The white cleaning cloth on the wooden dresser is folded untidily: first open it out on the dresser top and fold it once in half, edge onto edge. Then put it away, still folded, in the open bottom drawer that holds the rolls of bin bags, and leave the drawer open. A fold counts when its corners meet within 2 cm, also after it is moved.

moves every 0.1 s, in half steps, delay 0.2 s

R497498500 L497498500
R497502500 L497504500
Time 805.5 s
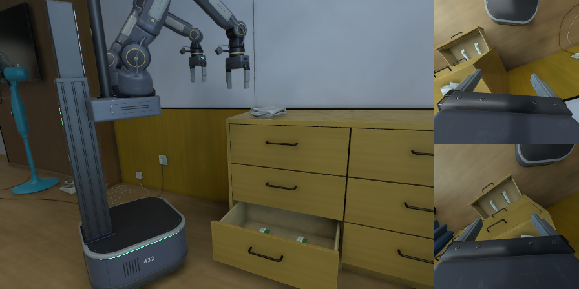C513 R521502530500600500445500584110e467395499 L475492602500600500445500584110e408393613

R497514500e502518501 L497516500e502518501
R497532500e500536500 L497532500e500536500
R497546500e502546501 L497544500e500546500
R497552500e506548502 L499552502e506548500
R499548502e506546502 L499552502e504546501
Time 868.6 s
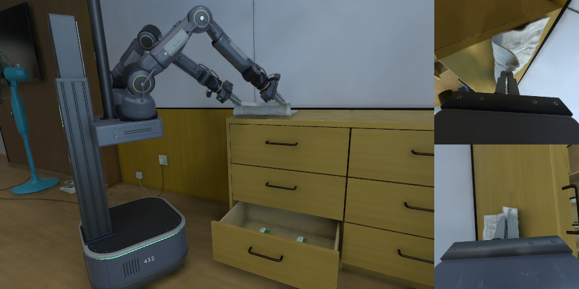C513 R579524559570565530465568435004e483432521 L529524588577561521536433565004e424440558

R473534455489500506500 L472534457488500508500
R478528462490500505500 L475526465490500505500
R481518473492500503500 L483518474492502503500
R486510480493502502500 L489512482
R492502493 L492504493
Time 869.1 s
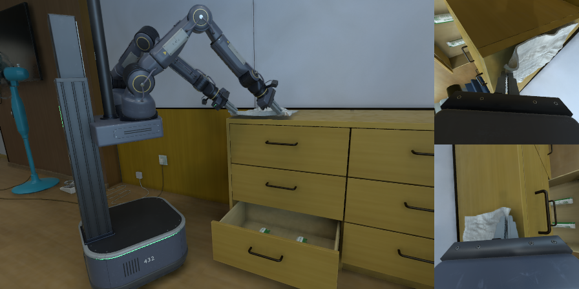C513 R573533547566571523461559429004e483432520 L522533577574566515539441571004e422443552

R496500499499500502500 L494500498499500502500
hold
hold
hold
hold
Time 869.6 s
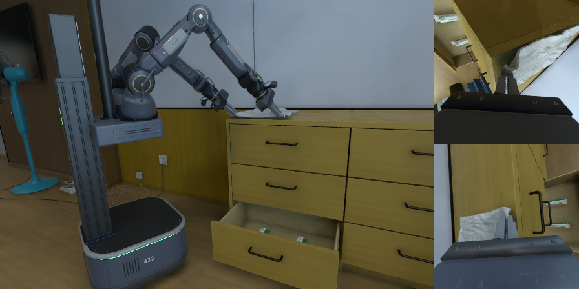C513 R571534545565572522460557428004e483432521 L522534575573567513540443572004e422442552

R498498499500500500532 L499500502500500500532
hold
R497498500
hold
hold
hold
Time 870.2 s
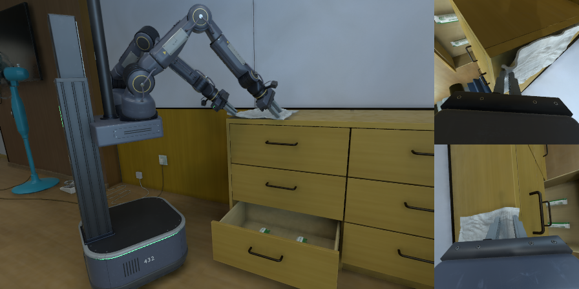C513 R571534545565573522460557428034e483432520 L522534575573567513540443571016e422443552

L497498500
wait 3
R497494497 L496494499
R492472491499502502500 L490472494497498500500
R491450486498508506500 L485452492493498502500
R500442497497520516500 L494450513481496507500
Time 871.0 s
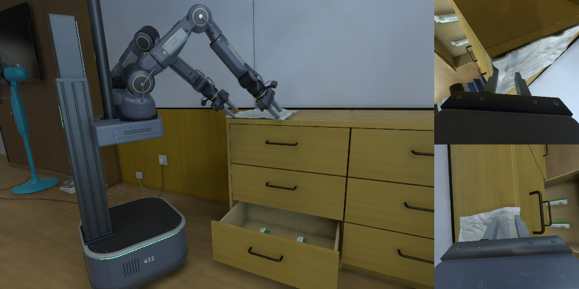C513 R571534545565573522460557428036e483432520 L522534575573567513540443572036e422442553

R512454513495530527500e504504480 L508460539470492511500
R519458527495538536500e513516525 L525458559463490512500e527474731
R515458540504548541500e523530547 L535466576462490510500e520510711
R517454541514558542500e533544547 L541478589465488507500e516538676
R517458541527564536500 L551492600473484500500e518554635
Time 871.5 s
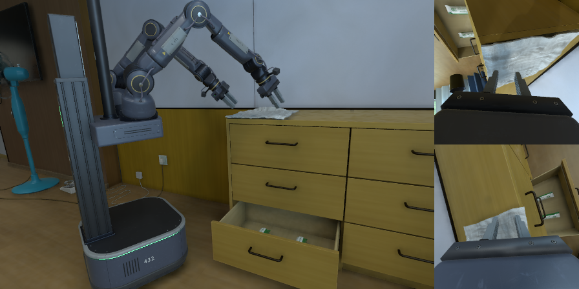C513 R573522546554584507437546437036e482430514 L523523581567574503539461584036e425428591

R515468540533564529500 L554506600481484497500e518560592
R515474537538566520500 L551514600486484495500e519564572
R515476537542566516500 L554514603487482494500e519568567
R517478536542566513500 L554514603487482494500e518574558
R518478534543566511500 L554514600487482494500
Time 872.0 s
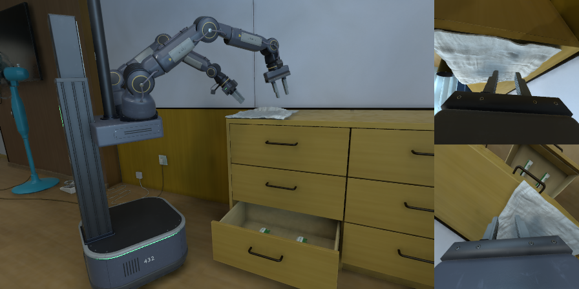C513 R578513557529596507405529494036e490442523 L536522607567574495527481594036e429441623

R518480534542562510500 L550512597487484494500
R515480532539558507500 L547510589490486494500
R512484526532548506500 L539510577491488495500
R508486518524536505500 L528506553493490496500
R503492508514518502500 L513500527
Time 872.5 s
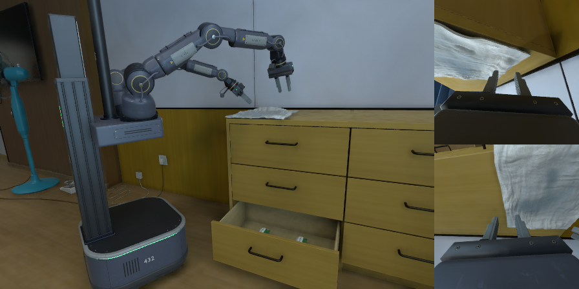C513 R583508567529592527417509556036e493447524 L551526633571571498511492599036e434461635

R500496503506506500500 L502500510
R497498500 L497498500
hold
hold
hold
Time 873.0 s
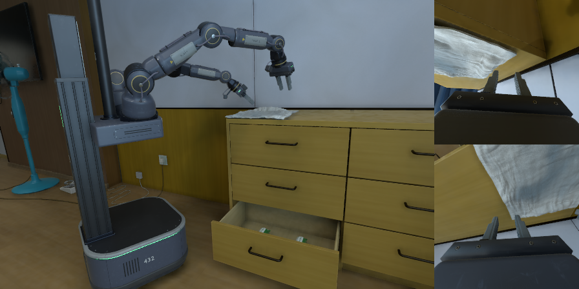C513 R585507569532589533428500569036e493446523 L555527641572570498507495600036e436468636

hold
hold
R494496500
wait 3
L499524502
R497498500 L500548503500500503500
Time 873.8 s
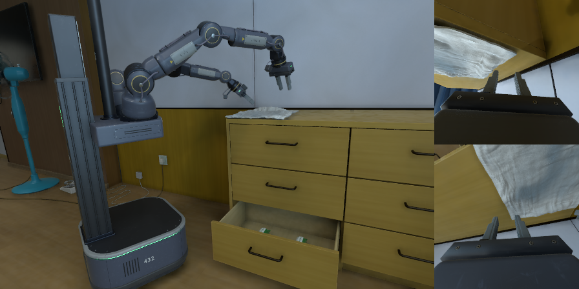C513 R585506569532589533428500569036e492446523 L555527640572569499507495600036e436468636

L500552503
L500536503
L497520503
hold
hold
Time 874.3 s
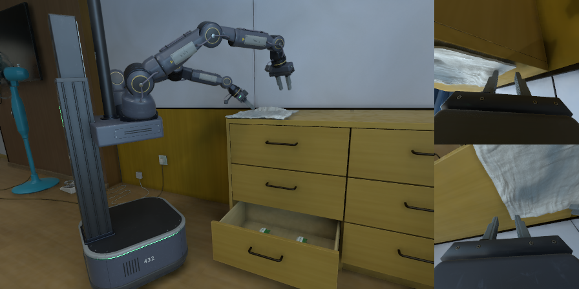C513 R585507569532589533428500569036e492446523 L555537641571570499507495600036e438475635

L497500500500500500464
hold
hold
hold
hold
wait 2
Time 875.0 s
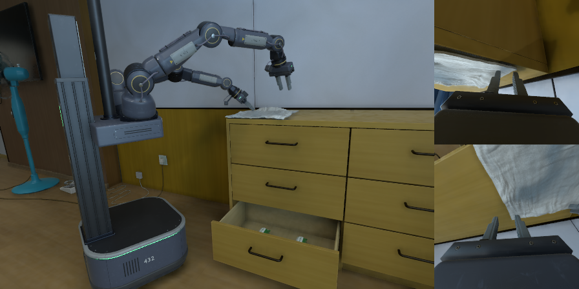C513 R585506569532589533428500569036e492446523 L555537641571570498507495600019e438476635

hold
hold
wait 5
L496484499499500502538
L494468498497500500500
L493460496494500498500
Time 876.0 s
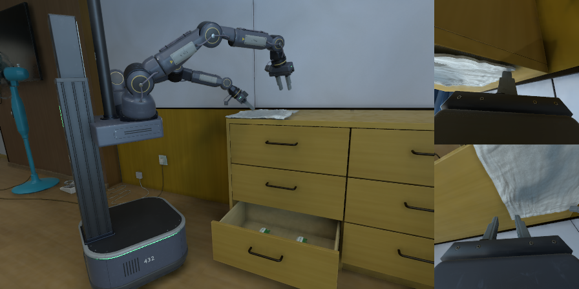C513 R585506569532589533428500569036e492446523 L555537641571570498507495600000e438476635

L493464496491500498500
R497498500 L494478498494500498500
hold
L497498500
hold
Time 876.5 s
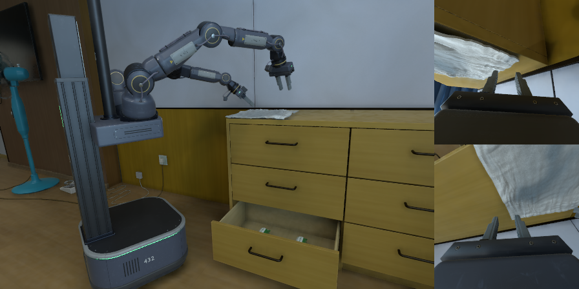C513 R585506569532589533428500569036e492446523 L554530640572569495507500600038e436471637

hold
hold
L497518500499502502500
L496536499500506503500
L496540499500508503500
L496528499
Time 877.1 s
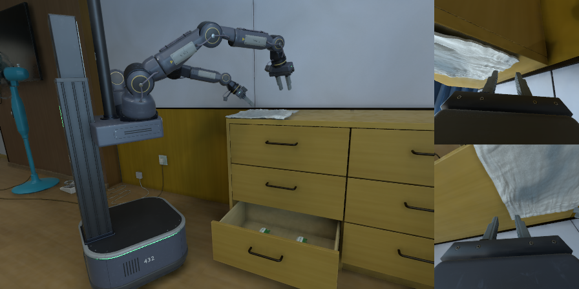C513 R585506569532589533428500569036e492446523 L554531641572570495508500600038e436472637

L496514499500502500500
L497504500500502500500
hold
hold
L496502499500500500490
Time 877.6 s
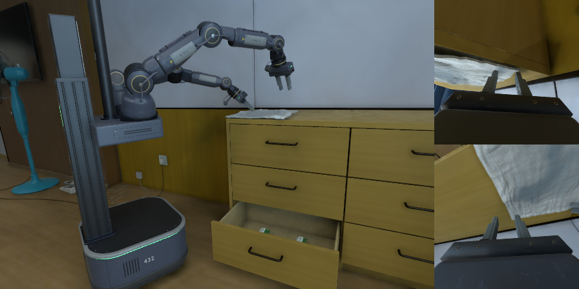C513 R585506569532589533428500569036e492446523 L554538641571570492512500599038e437478637

L496502499500500500490
L496502499502500501490
hold
L496502499500500500490
L497502500500500500490
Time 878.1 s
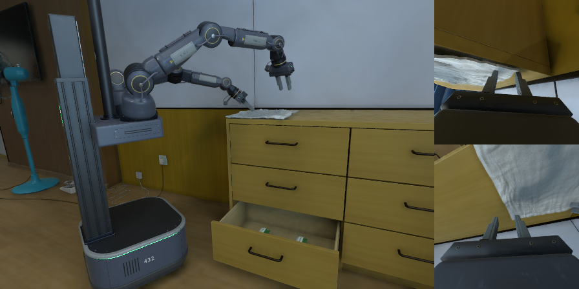C513 R585507569532589533428500569036e492446523 L554538641571570491512500599036e437478638

L497502500502500501490
L497502500502500501491
L497502500500500500492
L497504500500500500495
hold
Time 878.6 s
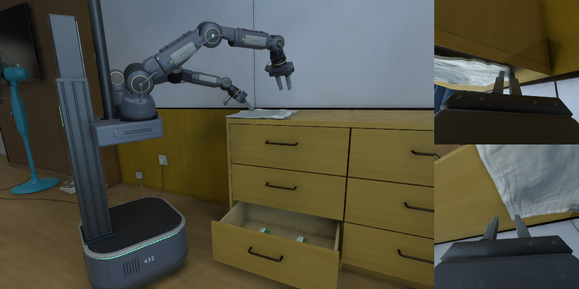C513 R585507569532589533428500569036e492446523 L554538640570570491512500599010e437478637

hold
hold
hold
L496502499502500501490
hold
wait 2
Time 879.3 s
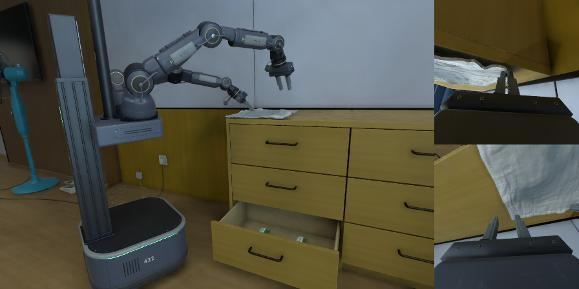C513 R585507569532589533428500569036e492446523 L554538641571570491512500599005e437478637

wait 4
L491478489507502501500
L483452477517504499500
L472428462527508497500
L463424451535514496500
L456428441542518494500
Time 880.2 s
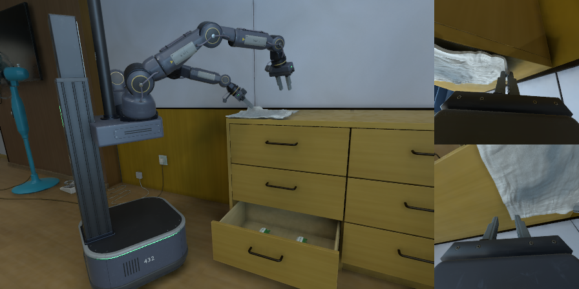C513 R585507569532589533428500569036e492446523 L552532637571570496514492599005e436471637

L453440432543522493500e477390435
L450456427543524490500e480398411
L448474428540524490500e485412378
L452492437533520492500
L458506445524518494500
